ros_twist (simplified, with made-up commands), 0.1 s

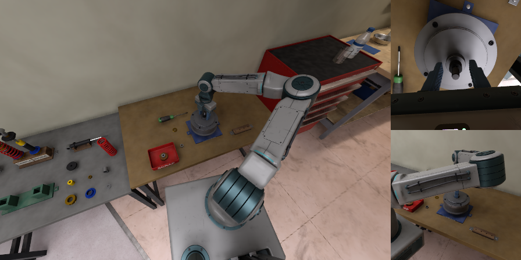R 529 -36 133, -1 1 -100, -85 -53 0, 46. Base. Head -12 55. Camera -6 135 797, 55 -12 -82, -22 -98 0

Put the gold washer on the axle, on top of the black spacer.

twist: {linear: {x: -0.001, y: 0.000, z: 0.038}, angular: {x: 0.00, y: 0.00, z: 0.00}}
gripper: {position: 0.046}
cmd_vel: {linear: {x: 0.000, y: 0.000}, angular: {z: 0.00}}
head: {pan: 0.00, tilt: 0.00}
